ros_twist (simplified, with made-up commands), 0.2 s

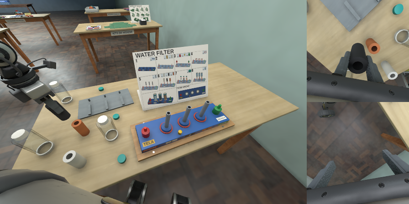R 329 -431 228, 1 0 -100, 100 9 1, 110. L 279 448 159, 4 -1 -100, -29 -96 0, 35. Base. Head 15 46. Camera 118 21 463, 67 18 -72, 26 -97 0

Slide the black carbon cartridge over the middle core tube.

right_twist: {linear: {x: 0.000, y: 0.000, z: 0.000}, angular: {x: 0.00, y: 0.00, z: 0.00}}
right_gripper: {position: 0.110}
left_twist: {linear: {x: 0.063, y: -0.245, z: 0.109}, angular: {x: -0.05, y: -0.15, z: -0.32}}
left_gripper: {position: 0.032}
cmd_vel: {linear: {x: 0.000, y: 0.000}, angular: {z: 0.00}}
head: {pan: 0.00, tilt: 0.00}
